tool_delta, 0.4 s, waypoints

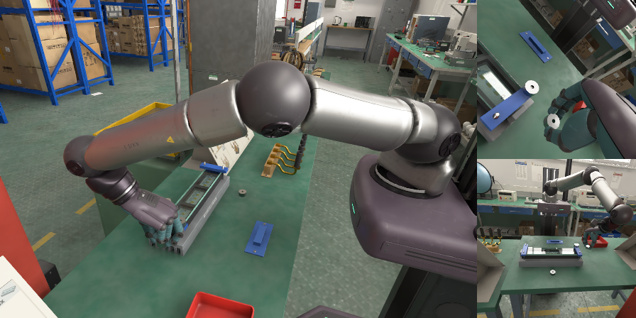R -148 466 458, -1 100 -1, 100 1 -3, 17, tips 15 29 124, 23 61 125, 7 61 125, -10 40 59, -21 39 54. Base. Camera 1376, 2 49 87, 100 -4 0

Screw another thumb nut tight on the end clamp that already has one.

R526488481499500408484t501517495i499492497m499492496r500501498l500501499 B500500500
